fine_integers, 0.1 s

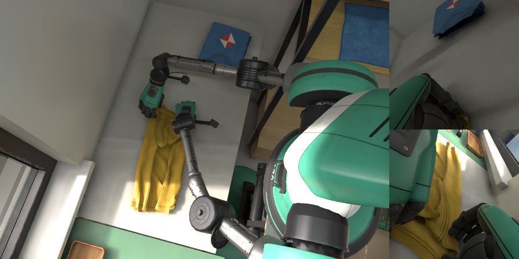R 512 -249 23, 1 5 -100, 20 98 6, 30, tips 15 24 124, 21 69 125, 4 69 125, -12 70 122, -28 71 109. L 372 -249 18, -1 2 -100, -20 98 2, 0, tips 14 -35 124, 21 -50 126, 3 -45 125, -12 -47 121, -27 -49 109. Base. Camera 247 195 1199, 8 -32 -94, -97 -24 0
51187,-24894,2318,3213,31146,880,3001,1485,2424,12432,2102,6938,12538,370,6911,12495,-1213,6992,12199,-2766,7140,10879,37187,-24928,1757,3176,-31171,-273,0,1426,-3534,12397,2065,-5017,12558,266,-4550,12474,-1222,-4663,12144,-2746,-4876,10934,0,0,0

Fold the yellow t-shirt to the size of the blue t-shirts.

51100,-24923,1983,3211,31165,923,3019,1480,2430,12433,2139,6915,12520,374,6978,12473,-1250,6927,12189,-2758,7147,10876,37272,-24813,1436,3174,-31171,-288,0,1864,-6566,11077,1902,-3093,11613,469,-3814,12058,-1222,-4667,12147,-2703,-4928,10929,-8,-2,-1
